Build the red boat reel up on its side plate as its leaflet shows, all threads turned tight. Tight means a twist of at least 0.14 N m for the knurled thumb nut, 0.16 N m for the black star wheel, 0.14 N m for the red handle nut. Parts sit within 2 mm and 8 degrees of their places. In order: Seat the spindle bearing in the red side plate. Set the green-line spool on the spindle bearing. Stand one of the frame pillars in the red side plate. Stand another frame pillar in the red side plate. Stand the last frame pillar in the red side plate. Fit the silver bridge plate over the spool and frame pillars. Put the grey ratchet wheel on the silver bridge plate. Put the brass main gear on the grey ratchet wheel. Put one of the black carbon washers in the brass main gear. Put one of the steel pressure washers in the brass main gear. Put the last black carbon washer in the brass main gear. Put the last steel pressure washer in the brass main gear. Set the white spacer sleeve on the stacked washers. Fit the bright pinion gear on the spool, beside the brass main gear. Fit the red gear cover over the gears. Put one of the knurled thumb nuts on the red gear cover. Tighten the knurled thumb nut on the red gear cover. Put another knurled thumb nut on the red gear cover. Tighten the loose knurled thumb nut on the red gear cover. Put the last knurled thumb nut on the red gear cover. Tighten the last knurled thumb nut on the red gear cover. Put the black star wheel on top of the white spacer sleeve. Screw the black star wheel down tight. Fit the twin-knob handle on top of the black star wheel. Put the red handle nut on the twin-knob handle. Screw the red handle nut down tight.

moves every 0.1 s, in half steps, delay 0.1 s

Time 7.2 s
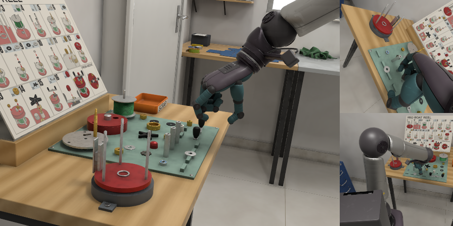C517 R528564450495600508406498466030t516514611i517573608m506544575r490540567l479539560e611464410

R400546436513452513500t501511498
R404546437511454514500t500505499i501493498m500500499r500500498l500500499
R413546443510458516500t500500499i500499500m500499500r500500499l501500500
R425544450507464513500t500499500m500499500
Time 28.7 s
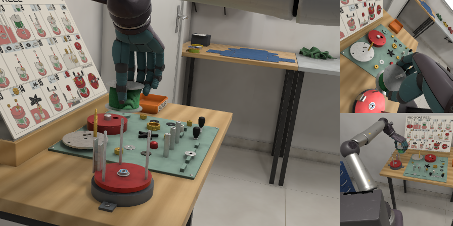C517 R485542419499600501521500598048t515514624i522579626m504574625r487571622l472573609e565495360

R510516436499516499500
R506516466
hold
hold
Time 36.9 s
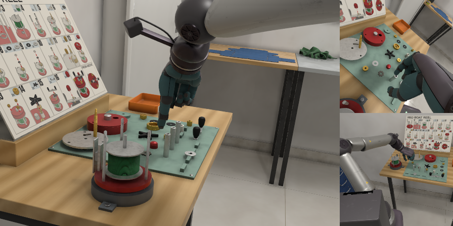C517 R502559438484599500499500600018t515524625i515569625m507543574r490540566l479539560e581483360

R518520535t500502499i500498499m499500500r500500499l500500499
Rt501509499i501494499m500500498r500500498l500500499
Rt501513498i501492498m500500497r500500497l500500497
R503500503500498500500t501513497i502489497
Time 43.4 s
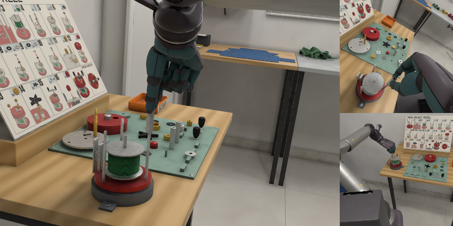C517 R496542404480598507527499596000t515537624i516558625m507545563r490543556l478541551e586491344

hold
hold
hold
R503512503
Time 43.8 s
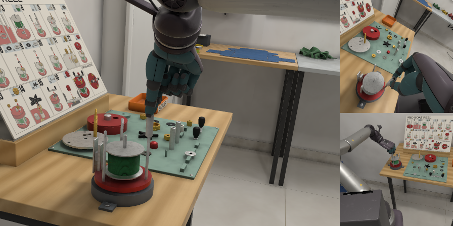C517 R496543404480598507527499596000t515537624i516558625m507545563r490543556l478541551e586492344

R503526503
R501544501
R501554501
R501562501
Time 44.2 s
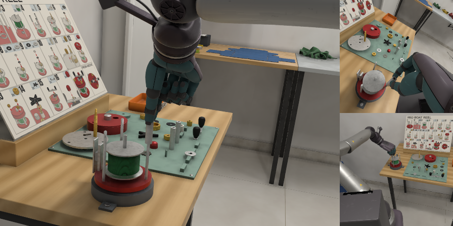C517 R496547404480598507526499596000t515537624i516558625m507545563r490543556l478541551e586493343

R503566503
R501564501
R503558503
R503546503
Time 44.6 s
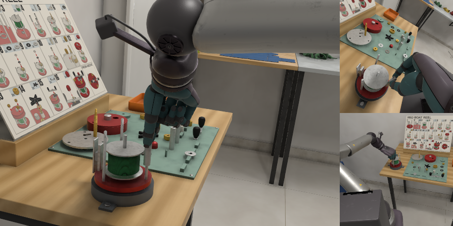C517 R496557404480598507527499596000t515537624i516558625m507545563r490543556l478541551e584495341

R503534503t501509497i502491497
R501520501t500503499i500497499
Rt500499500i500501500
Rt500497500i499503500
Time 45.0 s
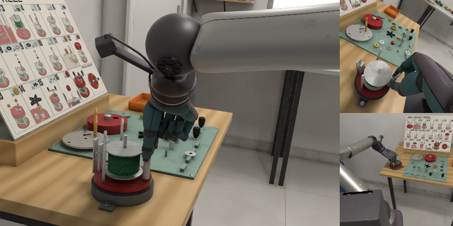C517 R497563404480598507526499596001t515536624i516558625m507545563r490543556l478541551e583498340

Rt500495500i499505500
Rt500494500i499506500m500499505r500498504l500499502
Rt500496500i500503500m500499504r500499504l500498505
Rm499499508r500498507l500499504
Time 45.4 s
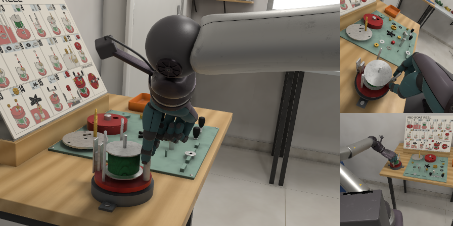C517 R497563404480598507527499596009t515531625i515564625m507544565r490542558l478541552e583498340

hold
Rm500501504r500500503l501500502
Rm500500502r500500502
Rm500500502r500500502l500500502
Rm500500502l500500502
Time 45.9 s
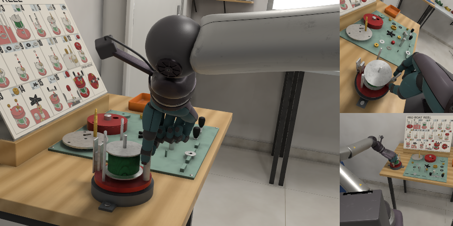C517 R497563404480598507527499596009t515530624i516564625m506543572r490541564l479540557e583498340

Rm500500502r500500502
hold
R503496503t500498500i499502500l500500501
R503478503
R501452504t500498500l501499501
R501420507i500501500e511478514
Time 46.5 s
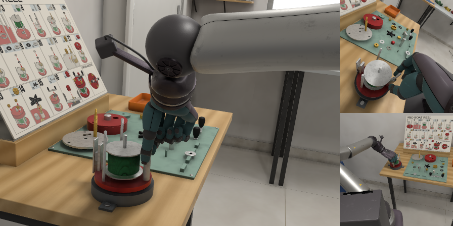C517 R497563404480598507527499596011t515528624i515565625m506543574r490541566l478540559e583498340

R503396511500498500500e515468521
R508382528499494499500e517458531
R513382550499490499500
R519412582497484497500
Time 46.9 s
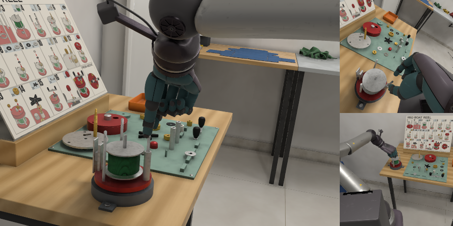C517 R497549405480598507526499597012t515528624i515566625m506543574r490541566l479539560e586493343

R525452610499478496500
R528498627499476496500
R529534629500476497500
R528560625500476497500
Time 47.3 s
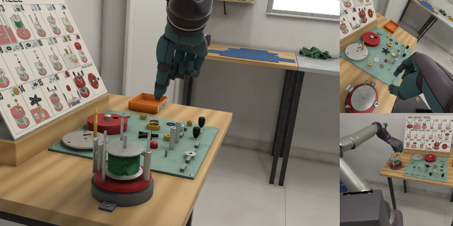C517 R500539419481598503516500599012t515528624i515566625m506543574r490541566l479539560e588485351

R528574622500476497500
R528580619500476497500
R528580616500476497500
R525574605500480497500
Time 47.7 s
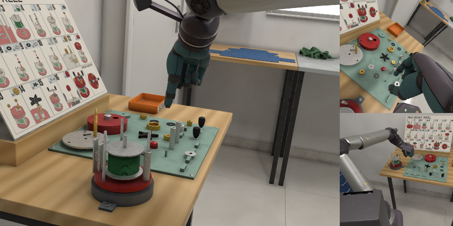C517 R504549438483599500503500600012t515528624i515566625m506543574r490541566l479539560e585481359

R522566591501482499500
R518554569501486499500
R513540550500490500500
R508526531
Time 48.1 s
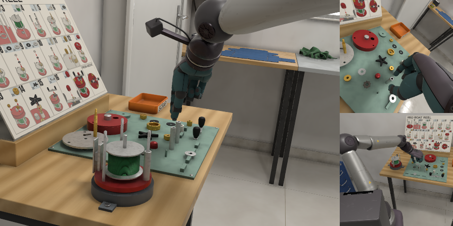C517 R507559453485599499493500600012t515528624i515566625m506543574r490541566l479539560e581479368

hold
hold
hold
hold
